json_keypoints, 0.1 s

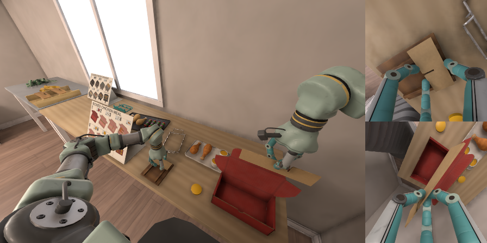R 467 -87 327, 0 0 -100, 100 -1 0, 1, tips 0 -9 146, 7 5 145, -5 5 146. L 438 396 27, 0 0 -100, 100 -2 0, 48, tips 0 49 148, 19 -13 147, -20 -13 148. Base. Head 30 35. Camera 103 46 663, 71 41 -58, 50 -87 0
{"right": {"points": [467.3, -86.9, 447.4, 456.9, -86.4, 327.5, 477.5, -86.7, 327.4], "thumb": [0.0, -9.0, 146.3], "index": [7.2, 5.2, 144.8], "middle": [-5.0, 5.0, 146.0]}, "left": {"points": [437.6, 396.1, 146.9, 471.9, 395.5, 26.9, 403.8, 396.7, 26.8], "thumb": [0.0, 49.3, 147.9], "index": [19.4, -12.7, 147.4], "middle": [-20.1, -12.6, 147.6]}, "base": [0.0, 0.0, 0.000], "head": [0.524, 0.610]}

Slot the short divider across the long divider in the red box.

{"right": {"points": [468.8, -79.8, 413.9, 458.7, -79.4, 293.9, 478.7, -79.6, 293.9], "thumb": [0.0, 2.7, 140.0], "index": [-2.1, -0.9, 138.8], "middle": [6.5, -4.1, 138.0]}, "left": {"points": [437.6, 395.7, 157.3, 464.6, 395.3, 37.4, 411.2, 396.2, 37.3], "thumb": [0.0, 42.4, 147.7], "index": [18.1, -8.6, 146.4], "middle": [-18.3, -8.5, 146.4]}, "base": [0.0, -0.1, 0.000], "head": [0.521, 0.610]}
